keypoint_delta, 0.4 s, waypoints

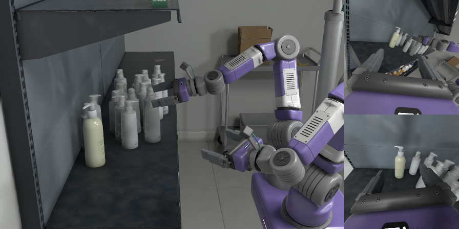R -66 490 1497, -97 24 6, 0 -25 97, 94. L 123 494 1073, -66 7 75, 70 -28 65, 94. Camera 774, 0 35 94, 100 1 0

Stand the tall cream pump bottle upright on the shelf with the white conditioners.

R396583475520522481495522480 L500500500
